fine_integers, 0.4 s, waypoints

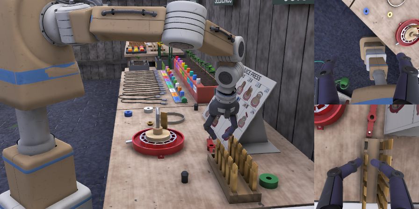R 361 -527 127, 22 21 -95, 71 -71 0, 16, tips 0 -17 146, 0 16 146. L 396 103 422, 0 0 -100, 0 -100 0, 126, tips 0 75 146, 0 -74 147. Base. Camera -453 -960 533, 72 62 -31, 65 -76 -2
36074,-52652,12715,-27648,-11501,-4371,1639,0,-1685,14626,0,1614,14617,39629,10349,42164,-31393,9,32,12610,0,7455,14602,0,-7402,14656,0,0,0

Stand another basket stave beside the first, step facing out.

36171,-52524,12239,-27649,-11506,-4368,1657,0,-1637,14632,0,1624,14613,39617,10363,42161,-31404,9,17,12610,0,7455,14602,0,-7402,14656,1,2,0
